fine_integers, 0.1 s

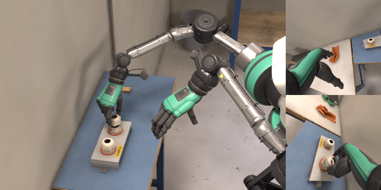R 592 -368 101, 0 1 -100, 72 69 1, 27, tips 15 18 124, 14 74 125, 6 45 62, -10 43 56, -22 42 51. L 487 0 344, 0 0 -100, -100 0 0, 96, tips 15 12 123, 21 -106 124, 4 -106 125, -13 -107 122, -28 -104 102. Camera 845 956 1243, -21 -76 -61, -96 29 -3
59228,-36750,10062,-12377,-28875,-110,2696,1505,1753,12426,1436,7364,12518,622,4534,6230,-995,4307,5579,-2195,4206,5083,48738,-47,34428,22208,-22210,-6,9600,1507,1198,12309,2108,-10568,12423,399,-10622,12529,-1252,-10687,12155,-2813,-10441,10219

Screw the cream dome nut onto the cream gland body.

59255,-36761,9517,-12392,-28876,-118,1178,1607,3452,12123,1659,5713,12152,625,4454,6281,-1026,4246,5604,-2159,4206,5073,48724,-45,34434,22211,-22209,-4,9600,1507,1198,12309,2108,-10568,12423,399,-10622,12529,-1252,-10687,12155,-2813,-10441,10219
